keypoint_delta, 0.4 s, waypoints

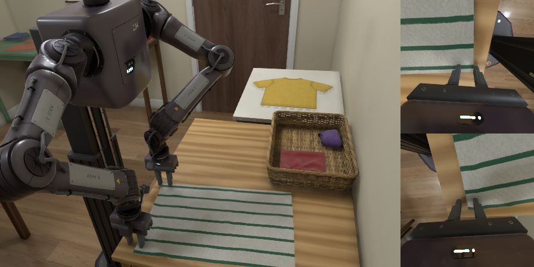R -258 802 651, -5 100 2, 95 5 -30, 28. L -193 803 917, 0 100 -1, -95 1 30, 30. Base. Camera 820, -4 54 84, 100 8 0

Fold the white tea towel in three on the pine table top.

R521452498495502499516500492 L524452494490499503509500496 B500500500
